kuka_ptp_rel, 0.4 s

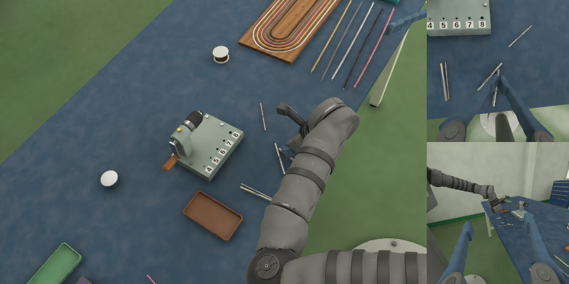R joints -15 28 33 128 -92 97 -90, 355 -243 231, 33 94 -7, 94 -32 9, 124. L joints 68 30 -87 116 76 -100 -76, 511 48 38, 41 -9 -91, -23 -97 -1, 0. Camera 280 534 918, 40 -38 -83, -81 -57 -12

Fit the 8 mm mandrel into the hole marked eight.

L: PTP_REL {A1 -0.85, A2 -0.12, A3 -0.32, A4 -0.57, A5 -1.33, A6 0.80, A7 -0.43}
